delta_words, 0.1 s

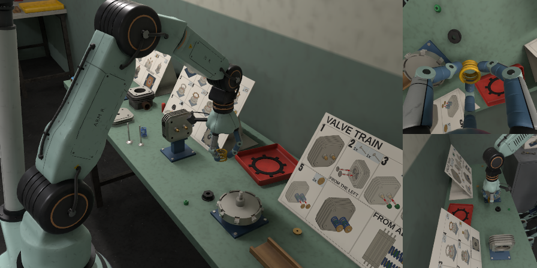R 64 635 978, 0 100 1, 54 -1 84, 30, tips 0 -23 146, 20 12 146, -20 11 146. Base. Camera 769, 0 50 87, 100 -1 0

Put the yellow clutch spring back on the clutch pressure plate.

R right 18 up 6 near 49 tipnear 1 ccw 6 close 15t500513494i483490491m518490491
